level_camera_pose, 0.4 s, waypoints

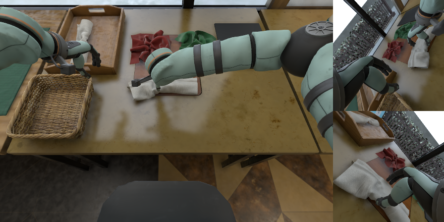R -33 483 376, -2 100 0, -11 0 99, 52, tips 13 7 105, 17 71 105, 3 71 105. L -219 370 332, 0 100 0, -33 0 -94, 34, tips 13 -16 104, 18 -63 105, 3 -62 105. Base. Head 0 52. Camera 543, 0 89 46, 100 0 0
R492621344498600500489500599052t500500500i500500500m500500500 L445593333500600500467500406034t500500500i500500500m500500500 B500500500 E500500

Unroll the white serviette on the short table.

R525618353499600500500500600052i500499500 Li500499500
